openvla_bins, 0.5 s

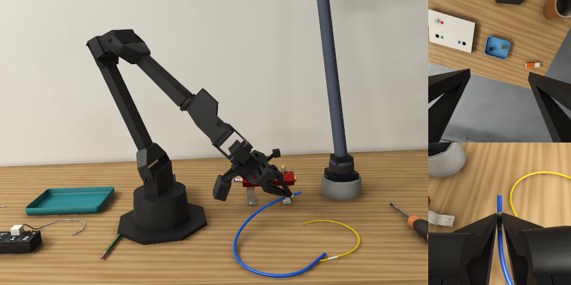R 163 115 944, 72 64 27, 11 27 -96, 6. L 816 -144 780, 1 97 23, 99 -4 14, 66. Camera 437, -6 -96 -26

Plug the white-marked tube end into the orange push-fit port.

122 71 110 92 77 127 0 128 128 128 128 128 128 255
